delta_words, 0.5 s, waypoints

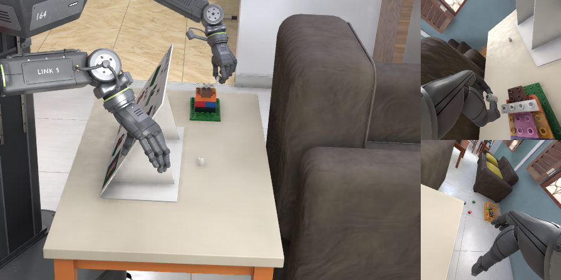R -96 682 1248, 0 100 0, 88 0 -47, 81, tips 13 -10 103, 18 89 104, 3 90 105, -11 90 102, -24 88 86. L 72 816 1998, 0 100 1, -44 -1 90, 5, tips 14 -26 90, 16 -49 92, 5 -38 53, -9 -35 47, -18 -35 43. Base. Camera 923, 2 45 89, 100 -5 0

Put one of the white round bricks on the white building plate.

R left 1 near 1 tipaway 0 L left 62 up 4 away 14 cw 25 close 5t501495498i501506497m500500501r501501501l501501501 B500500500
